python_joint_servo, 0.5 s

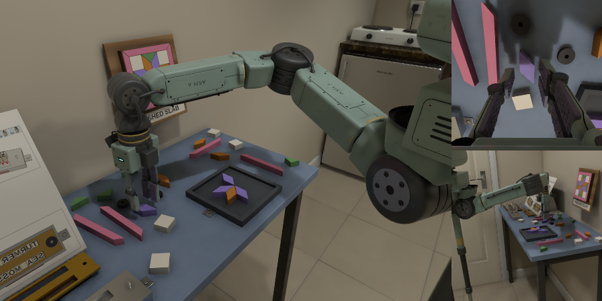R joints 14 106 -91 99 -74 86 62, 636 308 48, 0 0 -100, 38 -93 0, 36. Torso joints 549. Base. Camera 69 488 486, 71 -51 -48, -58 -82 2
arm.servo_j([0.236, 1.857, -1.595, 1.727, -1.288, 1.506, 1.089])
arm.gripper.move(0.036)
torso.move(0.549)
base.move(0.000, 0.000, 0.000)

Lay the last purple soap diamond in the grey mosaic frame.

arm.servo_j([0.239, 1.838, -1.618, 1.743, -1.312, 1.481, 1.092])
